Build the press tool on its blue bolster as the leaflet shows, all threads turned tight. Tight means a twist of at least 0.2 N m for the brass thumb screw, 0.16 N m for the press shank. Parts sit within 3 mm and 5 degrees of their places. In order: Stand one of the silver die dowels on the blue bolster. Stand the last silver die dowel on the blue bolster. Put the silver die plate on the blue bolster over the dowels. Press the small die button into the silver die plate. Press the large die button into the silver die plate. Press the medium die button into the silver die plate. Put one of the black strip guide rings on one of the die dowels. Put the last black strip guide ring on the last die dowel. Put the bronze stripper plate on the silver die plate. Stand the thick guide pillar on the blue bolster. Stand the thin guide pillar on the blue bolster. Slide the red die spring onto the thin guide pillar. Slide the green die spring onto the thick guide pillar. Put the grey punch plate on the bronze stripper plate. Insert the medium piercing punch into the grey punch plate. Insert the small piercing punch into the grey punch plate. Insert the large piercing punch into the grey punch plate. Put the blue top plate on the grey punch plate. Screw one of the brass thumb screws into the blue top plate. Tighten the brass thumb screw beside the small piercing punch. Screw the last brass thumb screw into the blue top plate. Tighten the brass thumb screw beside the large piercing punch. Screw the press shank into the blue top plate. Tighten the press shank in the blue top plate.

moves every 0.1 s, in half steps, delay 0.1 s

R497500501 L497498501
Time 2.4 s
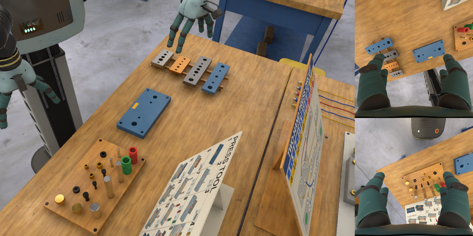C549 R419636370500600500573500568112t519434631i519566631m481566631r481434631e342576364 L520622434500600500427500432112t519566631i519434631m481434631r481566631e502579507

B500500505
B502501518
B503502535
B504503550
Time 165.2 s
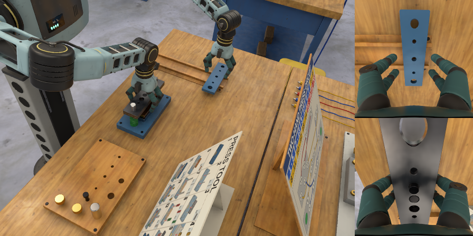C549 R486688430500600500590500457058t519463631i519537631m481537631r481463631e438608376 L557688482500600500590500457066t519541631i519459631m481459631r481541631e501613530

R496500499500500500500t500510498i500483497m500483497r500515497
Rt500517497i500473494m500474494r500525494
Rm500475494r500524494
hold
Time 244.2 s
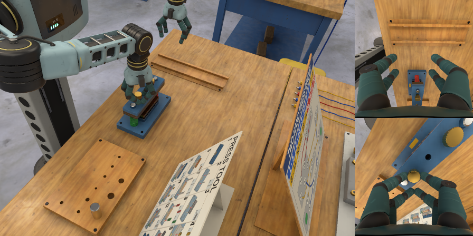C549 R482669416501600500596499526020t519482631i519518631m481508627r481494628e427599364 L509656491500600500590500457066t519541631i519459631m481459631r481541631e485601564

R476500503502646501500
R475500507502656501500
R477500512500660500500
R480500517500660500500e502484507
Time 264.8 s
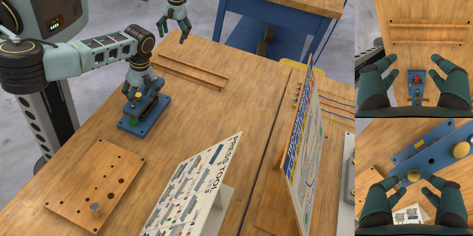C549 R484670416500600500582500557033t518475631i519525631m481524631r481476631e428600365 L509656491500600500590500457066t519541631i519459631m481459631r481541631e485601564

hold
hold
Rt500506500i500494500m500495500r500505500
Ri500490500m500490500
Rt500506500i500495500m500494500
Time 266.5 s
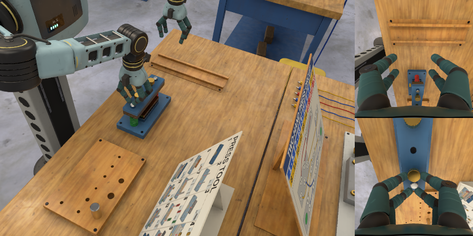C549 R479670416500600500590500456021t518482631i519519631m481509628r481490628e426598363 L509656491500600500590500457066t519541631i519459631m481459631r481541631e485602564

R485500522500664500500
R490500524500666500500
R496500526500666500500e515482519
R501500525501666498500
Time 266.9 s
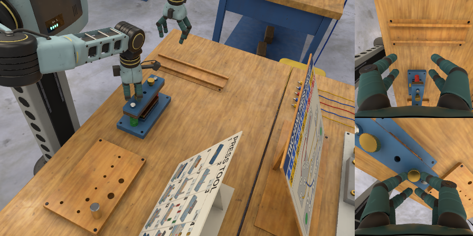C549 R476670420500600500513500401021t518482631i519519631m481509628r481490628e427596365 L509656491500600500590500457066t519541631i519459631m481459631r481541631e485602564

R507498523501666498500
R511498520500666500500
R516500515500664500500e519484527
R519500512500664500500e517482526
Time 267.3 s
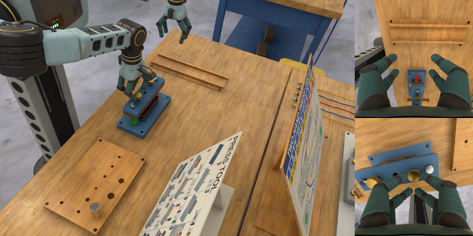C549 R478670423500600500431500427021t518482631i519519631m481509628r481490628e429593368 L509656491500600500590500457066t519541631i519459631m481459631r481541631e485602564

R521500506501664498500e515480526
R523498501501666498500
R522498496501666498500
R522500490500666500500
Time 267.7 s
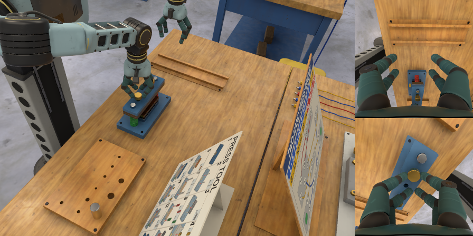C549 R481670425500600500400500506021t518482631i519519631m481509628r481490628e431590372 L509656491500600500590500457066t519541631i519459631m481459631r481541631e485602564

R519500485500664500500
R514500481500664500500
R511498478500664500500e498476512
R506498475501666498500e495472511
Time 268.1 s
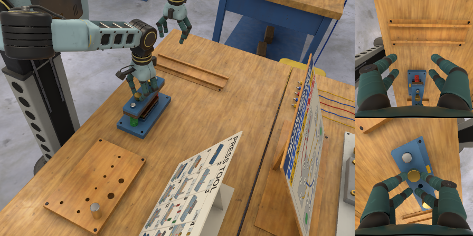C549 R485670423500600500441500581021t518482631i519519631m481509628r481490628e432588374 L509656491500600500590500457066t519541631i519459631m481459631r481541631e485602564

R499498475501662498500
R497498476500646500500
R493498481500622500500t500505499i500493498
R493500487500582500500t500502499i500497499
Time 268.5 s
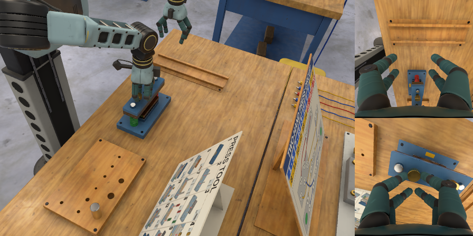C549 R486670419500600500520500598021t518482631i519519631m481509628r481490628e431583375 L509656491500600500590500457066t519541631i519459631m481459631r481541631e485602564

Rt500499500i500501500m500501500r500499500
Rt500497500i500503500m500503500r500497500
R498500499500502500500t500495500i500505500m500506500r500494500
R499498504500474500500t500494500i500506500m500511502r500490502
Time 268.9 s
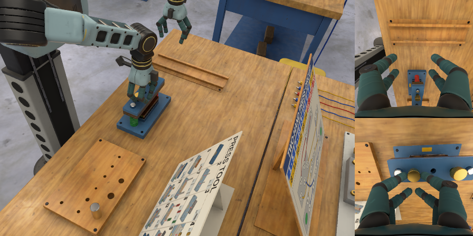C549 R485670418500600500546500589026t518479631i519521631m481511628r481488628e430581376 L509656491500600500590500457066t519541631i519459631m481459631r481541631e485602564

R500498508500442500500t500496500i500503500m500511502r500490502
R500498513500404500500t500499500m500509502r500492502
R499500518500376500500
R495500522500358500500m500503501r500497501
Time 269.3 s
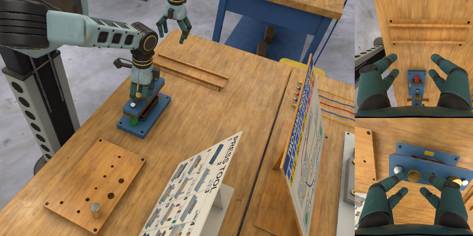C549 R485670419500600500524500597034t518475631i519525631m481521630r481479630e431583375 L509656491500600500590500457066t519541631i519459631m481459631r481541631e485602564

R491500522500350500500m500502501
R487500521500346500500
R484498518500344500500r500499500e502518492
R479498514500344500500e500516492
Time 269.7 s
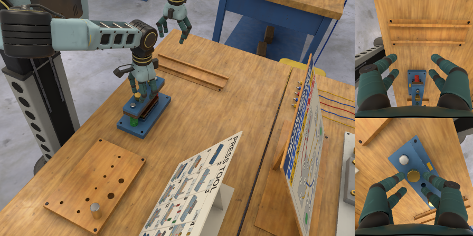C549 R485670423500600500440500580034t518475631i519525631m481524631r481476631e432587374 L509656491500600500590500457066t519541631i519459631m481459631r481541631e485602564

R476498511500344500500e495512488
R473500506500344500500
R472500502500344500500
R474500496500344500500
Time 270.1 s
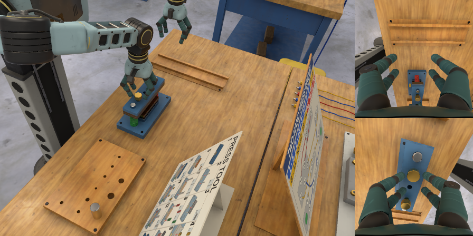C549 R481670425500600499400500510034t518475631i519525631m481524631r481476631e432589373 L509656491500600500590500457066t519541631i519459631m481459631r481541631e485602564

R476500490500344500500
R477500487500344500500
R480500483500344500500e482514476
R483498480500344500500e484514478
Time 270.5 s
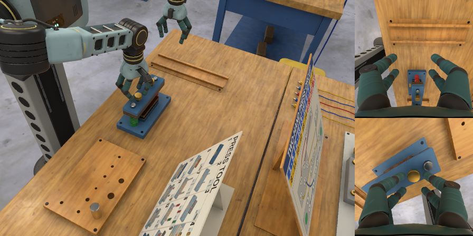C549 R478670423500600499426500433034t518475631i519525631m481524631r481476631e430592369 L509656491500600500590500457066t519541631i519459631m481459631r481541631e485602564

R488498477500344500500e485514481
R493498475500344500500e485516481
R496500474499344502500e488516484
R501500475500344500500e490516486
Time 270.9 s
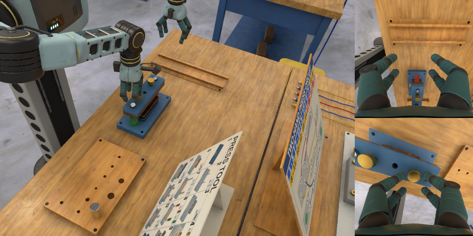C549 R477670420500600500500500400034t518475631i519525631m481524631r481476631e427594366 L509656491500600500590500457066t519541631i519459631m481459631r481541631e485602564

R507500477500346500500e493516489
R510500482500362500500
R509498486500384500500
R505498491500422500500
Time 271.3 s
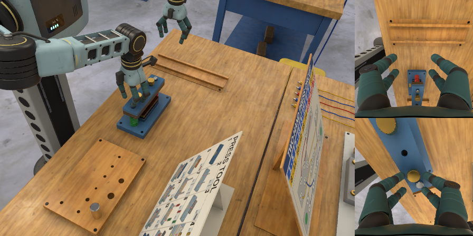C549 R478670417500600500571500430034t518475631i519525631m481524631r481476631e426597364 L509656491500600500590500457066t519541631i519459631m481459631r481541631e485602564

hold
hold
hold
R498500499
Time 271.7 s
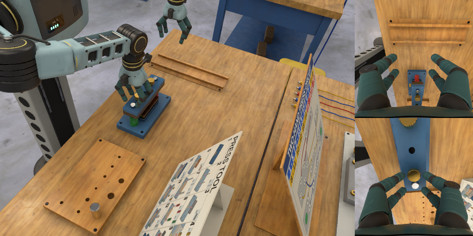C549 R479670416500600500587500450034t518475631i519525631m481524631r481476631e426598363 L509656491500600500590500457066t519541631i519459631m481459631r481541631e485602564

hold
Rt501506500i500494500m500495500r500506500
Rr500510500
Rt500506500i500494500m500495500r500505500
Rt500506500i500494500m500495500r500505500
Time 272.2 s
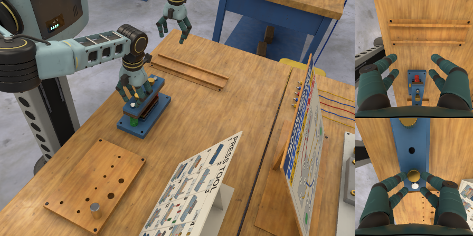C549 R479670416500600500587500450024t519480631i519521631m481520631r481482631e426598363 L509656491500600500590500457066t519541631i519459631m481459631r481541631e485602564

Rt500501500i500499500m500495500r500503500
Rt500504499i500494498m500496499r500505499
R498500499500504500500t500506497i500490496m500493497r500507497
R493500502500526500500
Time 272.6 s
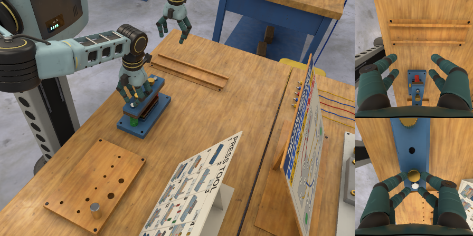C549 R479670416500600500587500450022t519481632i519520632m481516631r481486631e426598363 L509656491500600500590500457066t519541631i519459631m481459631r481541631e485602564

R490498505500556500500t500508498i500489497m500494498r500506498
R486498510500594500500t500508498
R485498514500622500500e504484508
R488500519500640500500
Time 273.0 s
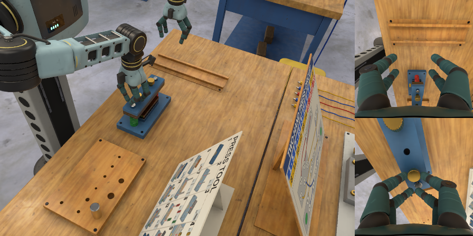C549 R478670417500600500567500426021t519482631i519519631m481509628r481492628e426598363 L509656491500600500590500457066t519541631i519459631m481459631r481541631e485602564

R491500522500648500500
R495500524500652500500
R499498523500652500500
R504498522501654498500e516484522
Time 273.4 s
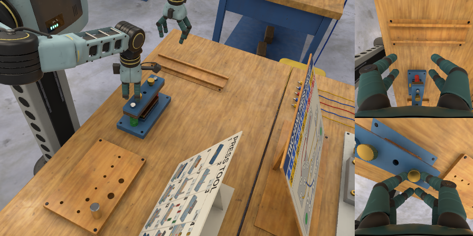C549 R476670420500600500496500400021t518482631i519519632m481509628r481493628e427595365 L509656491500600500590500457066t519541631i519459631m481459631r481541631e485602564

R509498519501654498500e516484522
R514500517500654500500e518482524
R517500514500654500500
R518498510500652500500
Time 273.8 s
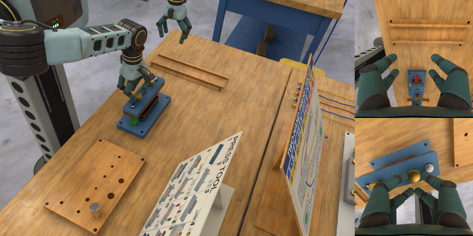C549 R478670424500600500424500435021t518482631i519519632m481509628r481493628e429593368 L509656491500600500590500457066t519541631i519459631m481459631r481541631e485602564

R519498506500652500500
R521498500501652498500
R520498496501654498500e509482519
R519498491501654498500
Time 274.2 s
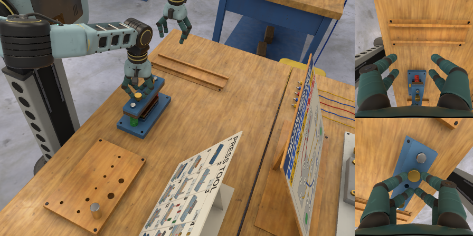C549 R482670425500600500401500510021t518482631i519519632m481509628r481493628e432591372 L509656491500600500590500457066t519541631i519459631m481459631r481541631e485602564

R517498486500654500500
R514498483500652500500
R510498480500652500500
R507498477500652500500
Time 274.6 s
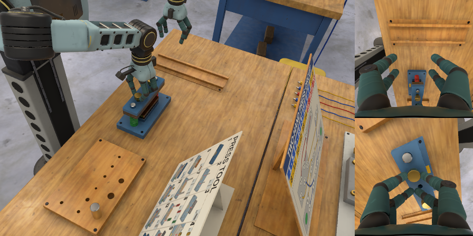C549 R484670423500600500432500573021t518482631i519519632m481509628r481493628e432588374 L509656491500600500590500457066t519541631i519459631m481459631r481541631e485602564

R501498475500650500500
R498498479500636500500e495476509
R495498482500614500500t500505498i499492497
R495500488498576499500t500502499i500497499
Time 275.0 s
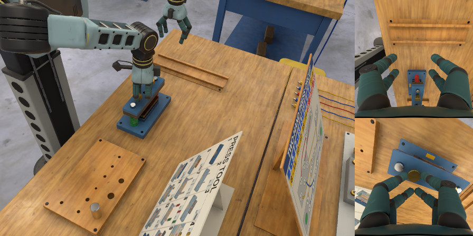C549 R486670419500600500512500599021t518482631i519519632m481509628r481493628e431585374 L509656491500600500590500457066t519541631i519459631m481459631r481541631e485602564

Rt500499500i500501500m500501500r500499500
R497500497500518500500t500497500i500503500m500503500r500497500
R498498499500502500500t500495500i500505500m500506500r500494500
R499498504500476500500t501493500i500507500m500512502r500487502
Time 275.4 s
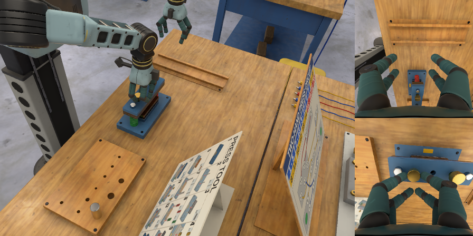C549 R485670418500600500536500593026t518479631i519521632m481510628r481491628e431582375 L509656491500600500590500457066t519541631i519459631m481459631r481541631e485602564

R500498508500446500500t501496499i500503499m500512502r500487502
R498500512500424500500t500499500r500489502
R498500512500416500500t500501500m500506501
R497500510500436500500m500503501
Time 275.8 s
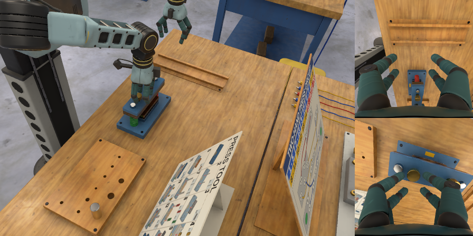C549 R486670420500600500510500599034t519475631i519525631m481522630r481478630e431584375 L509656491500600500590500457066t519541631i519459631m481459631r481541631e485602564

Rr500498501
hold
hold
hold
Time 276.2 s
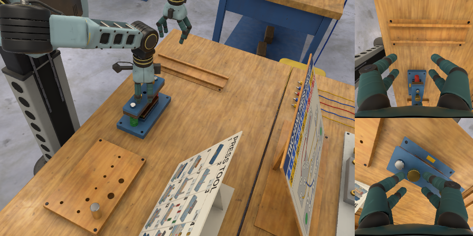C549 R486670421500600500489500599033t519475631i519525631m481524631r481476631e432585375 L509656491500600500590500457066t519541631i519459631m481459631r481541631e485602564

hold
Rt500506500i500495500m500494500r500506500
R498500499501498498500t500504499i500497499m500496499r500504499
Rt500511497i500484496m500484495r500517495
R496498499500500500500t500505500i500496500m500495500r500505500
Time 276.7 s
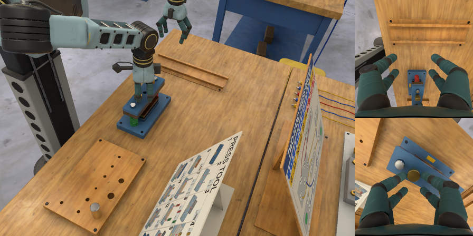C549 R486670421500600500488500599026t519479631i519522630m481520631r481479631e432585375 L509656491500600500590500457066t519541631i519459631m481459631r481541631e485602564

R496498499t500499501i500502501r500503501
Rm500500502r500500502
Rt500509496i500487495m500490496r500510496
R498500499500502500500t500519492i500472488m500476488r500525487
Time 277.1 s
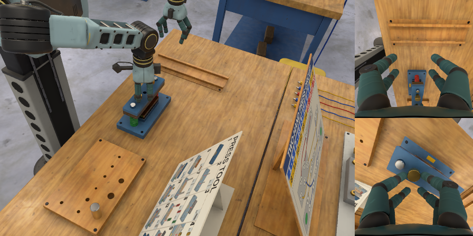C549 R486670421500600500488500599025t519480631i519521631m481515631r481486631e432585375 L509656491500600500590500457066t519541631i519459631m481459631r481541631e485602564

R497500497501510498500t500527487i500462479m500467479r500533478
R497498495501522498500t500525488i500464479m500475483r500525483
R498498493501536498500t500525488i500464479
R496498492500546500500
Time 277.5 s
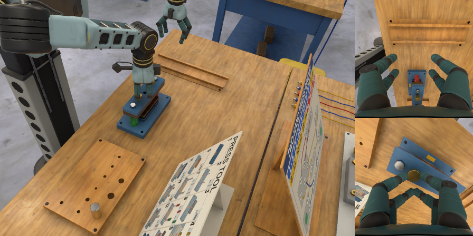C549 R486670420500600500494500600019t518483630i519518630m481505627r481495627e432585375 L509656491500600500590500457066t519541631i519459631m481459631r481541631e485602564

R497498491500554500500
R497498491500556500500
R497498491500552500500
R496498492500544500500
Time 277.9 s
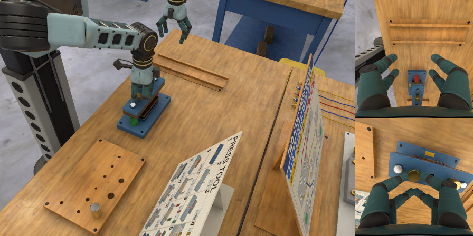C549 R486670419500600500521500598019t518483630i519518630m481505627r481495627e431584375 L509656491500600500590500457066t519541631i519459631m481459631r481541631e485602564

R495498494500530500500
R497498497
hold
hold
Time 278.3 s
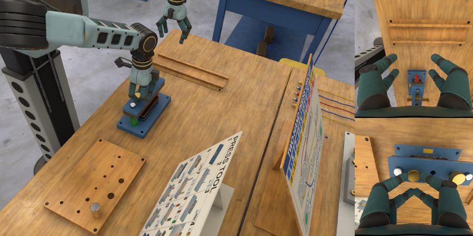C549 R485670418500600500536500593019t517483630i519518630m481505627r481495627e431583375 L509656491500600500590500457066t519541631i519459631m481459631r481541631e485602564

hold
Rt501519492i500472486m500481489r500519489
Rt500507498i500490497m500493497r500507497
Rt500499500i500501500m500501500r500499500
Rt500497500i500503500m500503500r500497500
Rt500495500i500505500m500505500r500495500
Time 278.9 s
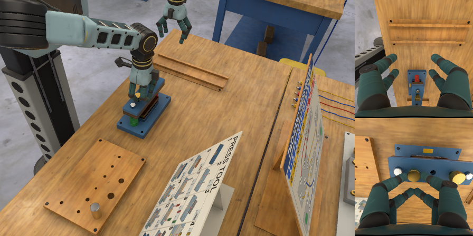C549 R485670418500600500537500593022t517481630i519519631m481507627r481493627e431583375 L509656491500600500590500457066t519541631i519459631m481459631r481541631e485602564

R498498499t501492500i500508500m500514502r500486502
R496486499i500506500m500515503r500485503
R496474499t501497501i500503501m500513503r500487503
R494456494500494500500m500508502r500492502
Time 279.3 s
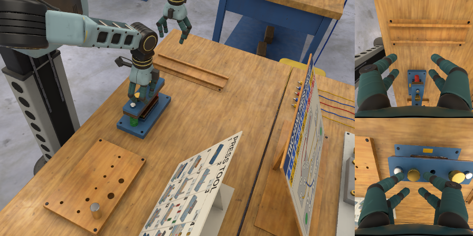C549 R485669418500600500537500593037t518473630i519526631m481519629r481481629e431583375 L509656491500600500590500457066t519541631i519459631m481459631r481541631e485602564

R492448485500486500500m500505501r500495501
R484460464500468500500
R480480444500450500500
R472500422500430500500
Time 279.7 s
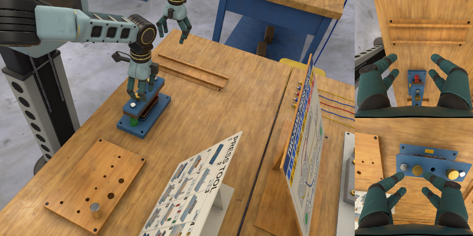C549 R484662416500600500528500596037t518474631i519526631m481525631r481475631e427580373 L509656491500600500590500457066t519541631i519459631m481459631r481541631e485602564

R467512410500418500500
R465518403500412500500e444524443
R464518401497410501500
R464518401497408501500
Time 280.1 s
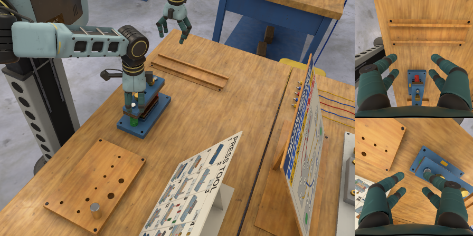C549 R480664402501600501486500599037t518474631i519526631m481526631r481475631e420583364 L509656491500600500590500457066t519541631i519459631m481459631r481541631e485602564

R462518400497408501500
R464518401500408500500
R462520400500408500500
R462520400498406499500
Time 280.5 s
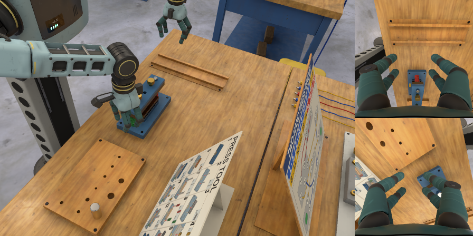C549 R476666389500600500446500584037t518474631i519526631m481526631r481475631e410588356 L509656491500600500590500457066t519541631i519459631m481459631r481541631e485602564

R464518401498406499500
R464518401498406499500
R464518401497408501500e447542475
R464518401497408501500e448536480
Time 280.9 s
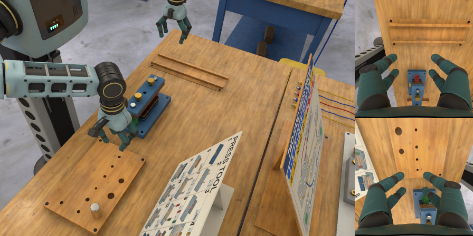C549 R470670371500600501409500542037t518474631i519526631m481526631r481475631e400593350 L509656491500600500590500457066t519541631i519459631m481459631r481541631e485602564

R464518401498408499500
R464518401498408499500
R464518401498406499500
R464518401498406499500
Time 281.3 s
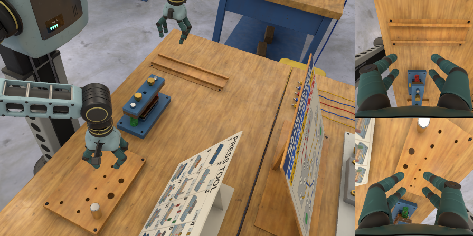C549 R465673356500600501400500495037t518474631i519526631m481526631r481475631e392599347 L509656491500600500590500457066t519541631i519459631m481459631r481541631e485602564

R464518401498406499500
R464518405498410499500
R466516412498416499500
R472512429498432499500
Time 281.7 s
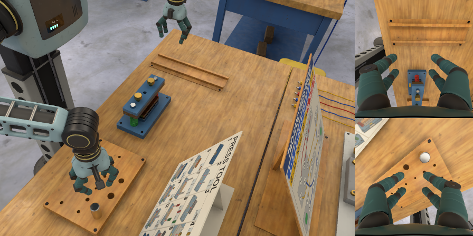C549 R460676340500600501415501448037t518474631i519526631m481526631r481475631e386602346 L509656491500600500590500457066t519541631i519459631m481459631r481541631e485602564

R479510447498450499500e492502500
R486508471498470499500
R494506486
R497506495
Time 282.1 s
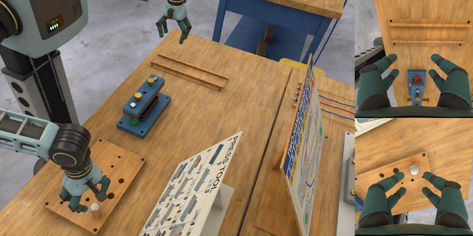C549 R457678332500600500431501427037t518474631i519526631m481526631r481475631e384603346 L509656491500600500590500457066t519541631i519459631m481459631r481541631e485602564

hold
hold
hold
hold
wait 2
